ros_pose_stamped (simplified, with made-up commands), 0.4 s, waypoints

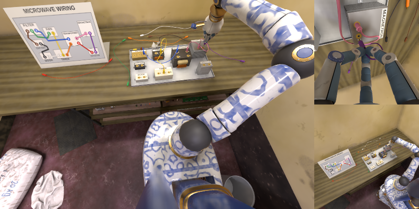R 578 -211 993, 31 -21 -93, 77 -52 38, 0, tips 0 -12 146, 7 1 149, -4 0 148. Base. Head -7 66. Camera -1 144 1455, 41 -5 -91, -12 -99 0
pose: {position: {x: 0.5776, y: -0.2106, z: 0.9929}, orientation: {x: 0.866, y: 0.462, z: 0.090, w: 0.170}}
gripper: {position: 0.0000}
thumb: {thumb_x: 0.0000, thumb_y: -0.0119, thumb_z: 0.1460}
index: {index_x: 0.0068, index_y: 0.0011, index_z: 0.1486}
middle: {middle_x: -0.0044, middle_y: 0.0003, middle_z: 0.1484}
base: {forward: 0.0000, left: 0.0000, turn_left: 0.000}
head: {pan: -0.120, tilt: 1.149}

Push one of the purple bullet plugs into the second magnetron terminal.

pose: {position: {x: 0.5780, y: -0.2103, z: 0.9910}, orientation: {x: 0.865, y: 0.463, z: 0.092, w: 0.169}}
thumb: {thumb_x: 0.0000, thumb_y: -0.0073, thumb_z: 0.1438}
index: {index_x: -0.0065, index_y: -0.0031, index_z: 0.1417}
middle: {middle_x: 0.0067, middle_y: -0.0040, middle_z: 0.1423}
base: {forward: 0.0000, left: -0.0002, turn_left: 0.000}
